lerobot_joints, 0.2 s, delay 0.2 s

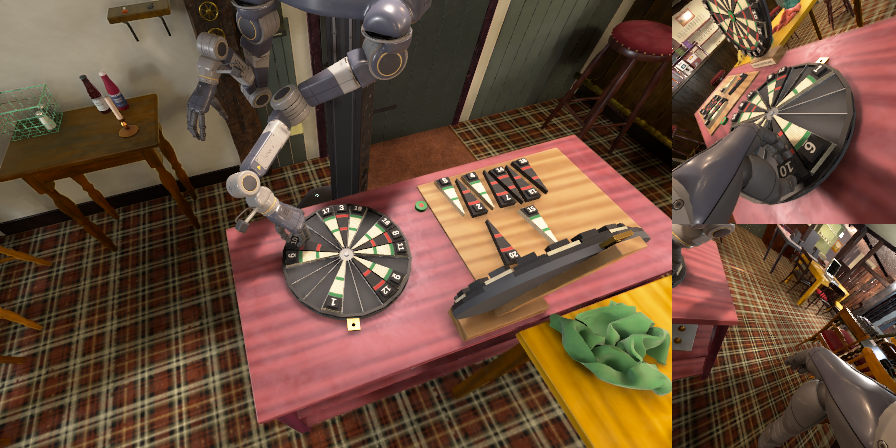R joints 91 22 -69 142 31 -107 4, 335 -268 184, 0 0 -100, 100 0 0, 96, tips 15 -12 123, 21 106 124, 4 106 125, -13 107 122, -28 104 102. L joints -51 64 82 57 -100 -90 103, 512 150 44, 0 0 -100, 28 -96 0, 20, tips 15 -29 125, 23 -65 125, 7 -65 125, -10 -43 56, -22 -41 51. Torso joints 600. Base. Camera 904 545 887, -49 -31 -82, -50 87 -3
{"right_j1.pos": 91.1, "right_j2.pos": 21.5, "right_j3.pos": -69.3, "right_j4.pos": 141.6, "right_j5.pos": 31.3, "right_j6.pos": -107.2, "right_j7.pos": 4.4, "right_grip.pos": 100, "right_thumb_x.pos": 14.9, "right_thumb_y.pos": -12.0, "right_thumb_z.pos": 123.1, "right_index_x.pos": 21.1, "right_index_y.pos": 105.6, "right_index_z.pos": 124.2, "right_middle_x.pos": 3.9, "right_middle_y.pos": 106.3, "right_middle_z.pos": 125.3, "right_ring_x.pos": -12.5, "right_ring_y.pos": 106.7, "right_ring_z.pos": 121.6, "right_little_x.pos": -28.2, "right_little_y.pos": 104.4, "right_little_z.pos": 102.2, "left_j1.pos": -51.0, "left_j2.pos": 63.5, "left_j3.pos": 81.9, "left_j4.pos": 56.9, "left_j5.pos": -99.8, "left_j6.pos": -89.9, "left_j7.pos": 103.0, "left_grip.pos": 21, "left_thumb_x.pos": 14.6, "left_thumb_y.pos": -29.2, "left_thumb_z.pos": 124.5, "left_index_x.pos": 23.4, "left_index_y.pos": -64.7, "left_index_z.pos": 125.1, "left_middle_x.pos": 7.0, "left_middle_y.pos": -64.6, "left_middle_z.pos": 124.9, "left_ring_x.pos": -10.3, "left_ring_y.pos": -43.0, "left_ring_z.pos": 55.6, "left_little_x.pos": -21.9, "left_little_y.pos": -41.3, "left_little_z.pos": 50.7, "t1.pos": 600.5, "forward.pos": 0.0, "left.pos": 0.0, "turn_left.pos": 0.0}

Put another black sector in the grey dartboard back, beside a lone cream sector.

{"right_j1.pos": 91.1, "right_j2.pos": 21.5, "right_j3.pos": -69.2, "right_j4.pos": 141.6, "right_j5.pos": 31.4, "right_j6.pos": -107.2, "right_j7.pos": 4.4, "right_grip.pos": 100, "right_thumb_x.pos": 14.9, "right_thumb_y.pos": -12.0, "right_thumb_z.pos": 123.1, "right_index_x.pos": 21.1, "right_index_y.pos": 105.6, "right_index_z.pos": 124.3, "right_middle_x.pos": 3.9, "right_middle_y.pos": 106.3, "right_middle_z.pos": 125.3, "right_ring_x.pos": -12.6, "right_ring_y.pos": 106.7, "right_ring_z.pos": 121.6, "right_little_x.pos": -28.2, "right_little_y.pos": 104.3, "right_little_z.pos": 102.2, "left_j1.pos": -51.1, "left_j2.pos": 63.8, "left_j3.pos": 81.7, "left_j4.pos": 57.1, "left_j5.pos": -99.8, "left_j6.pos": -90.2, "left_j7.pos": 102.6, "left_grip.pos": 26, "left_thumb_x.pos": 14.7, "left_thumb_y.pos": -25.8, "left_thumb_z.pos": 124.7, "left_index_x.pos": 23.7, "left_index_y.pos": -67.7, "left_index_z.pos": 125.2, "left_middle_x.pos": 7.0, "left_middle_y.pos": -67.7, "left_middle_z.pos": 125.1, "left_ring_x.pos": -10.6, "left_ring_y.pos": -42.5, "left_ring_z.pos": 55.9, "left_little_x.pos": -21.5, "left_little_y.pos": -41.3, "left_little_z.pos": 50.8, "t1.pos": 600.4, "forward.pos": 0.0, "left.pos": 0.0, "turn_left.pos": 0.0}
